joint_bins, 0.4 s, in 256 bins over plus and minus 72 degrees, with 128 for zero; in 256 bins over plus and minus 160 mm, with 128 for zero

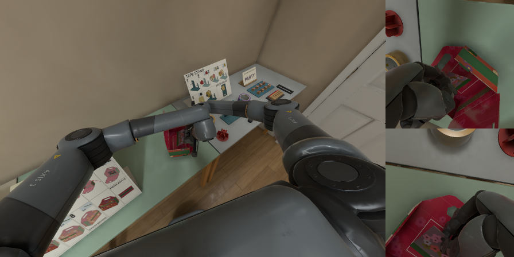R joints 54 48 -78 64 -86 52 -59, 594 -137 87, 16 76 -63, -10 -63 -77, 0, tips 17 41 123, 24 54 124, 6 54 124, -14 43 56. L joints 71 9 -77 81 -145 93 157, 485 -79 207, 57 70 -43, -18 62 77, 0, tips 37 -79 94, 30 -111 120, 6 -40 66, -13 -36 64. Torso joints 823. Base. Head -19 52. Camera 121 -24 751, 58 -19 -79, -32 -95 0

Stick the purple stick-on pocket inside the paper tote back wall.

118 120 135 116 139 120 103 0 128 128 128 128 128 128 128 128 128 128 128 128 123 132 125 120 125 116 123 0 127 128 126 128 128 128 128 128 128 128 128 125 128 128 128 128 128 128
